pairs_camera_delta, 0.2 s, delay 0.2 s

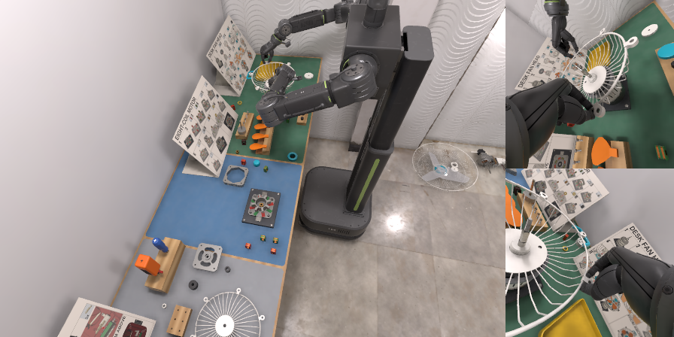R 76 -588 1562, 0 58 82, -96 23 -16, 2, tips 14 29 104, 14 48 105, 6 38 53, -8 36 47, -18 35 43. L 125 -393 1435, 0 57 82, 32 78 -54, 0, tips 8 -39 104, 15 -41 105, 5 -38 53, -9 -36 47, -18 -35 43. Base. Camera 1127, -9 -57 -82

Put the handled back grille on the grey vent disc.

R: position x=+1 y=+6 z=+8 grip=-2 thumb thumb_x=+3 thumb_y=+19 thumb_z=-8 index index_x=+3 index_y=-19 index_z=-9 ring ring_x=+0 ring_y=+0 ring_z=+0 little little_x=+0 little_y=+0 little_z=+0 | L: position x=+1 y=+6 z=+8 rotation rx=+0.1 ry=+0.0 rz=+0.1 thumb thumb_x=+7 thumb_y=-21 thumb_z=-10 index index_x=+3 index_y=+20 index_z=-11 middle middle_x=+0 middle_y=+0 middle_z=+0 ring ring_x=+0 ring_y=+0 ring_z=+0 little little_x=+0 little_y=+0 little_z=+0 | base forward=+0 left=+0 turn_left=+0.0
